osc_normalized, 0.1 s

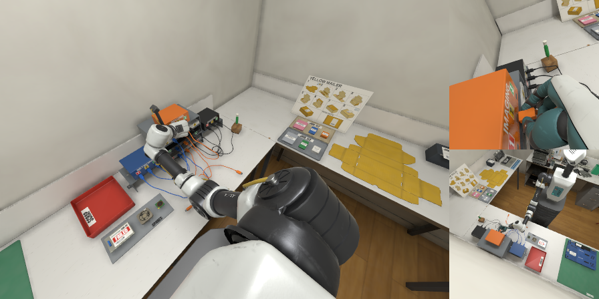R 622 -378 249, 76 -27 -59, -37 -93 -5, 0, tips 8 51 117, 14 74 126, 7 45 63, -10 43 56, -22 42 51. Base. Head -50 48. Camera 38 -65 749, 43 -51 -74, -77 -64 0

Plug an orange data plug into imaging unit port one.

[0.000, 0.000, 0.000, 0.003, -0.012, -0.005, 1.00, 0.000, 0.000, 0.000, 0.000, 0.000, 0.000, 0.000, 0.000, 0.000, 0.000, 0.000, 0.000, 0.000, 0.000, 0.000, 0.000, 0.000, 0.000, 0.000, 0.000]
